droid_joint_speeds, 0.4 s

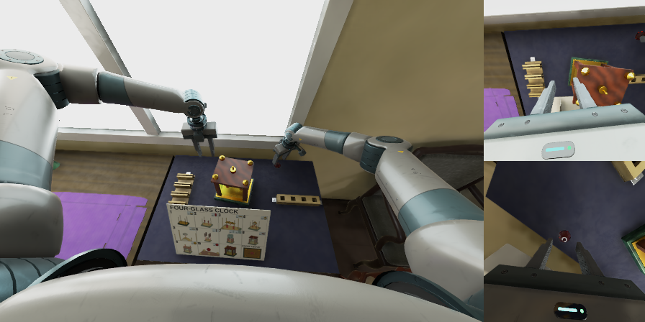R joints 66 24 -98 64 -105 57 12, 710 -179 855, 12 8 -99, -54 84 0, 60. L joints 96 36 -117 106 87 -66 -105, 577 195 1057, 0 0 -100, 10 -99 0, 46. Torso joints 920. Base. Camera 131 5 1635, 58 4 -81, 7 -100 0

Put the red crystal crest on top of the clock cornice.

[0.00, 0.00, 0.00, 0.00, 0.00, 0.00, 0.00, 0.53, -0.01, 0.48, -0.11, 0.16, -0.14, 0.05, -0.29, 0.64, 0.000, 0.000, 0.000, 0.000]
